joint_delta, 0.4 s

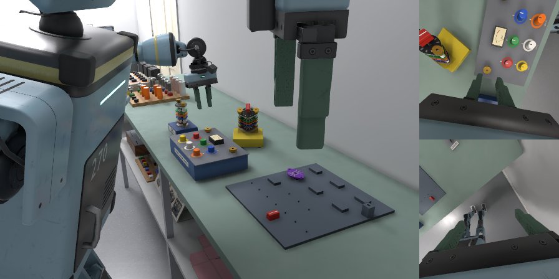R joints -1 139 35 99 137 -91 32, 397 -312 441, 0 0 -100, 0 -100 0, 110. L joints 107 109 -90 102 -84 86 -74, 269 625 176, 10 -9 -99, -92 -40 -6, 30. Torso joints 485. Base. Camera 325 -639 547, -3 93 -37, 100 2 -4

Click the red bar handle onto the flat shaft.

R498500500500500501500500 L509440469595492424817500 B500500500
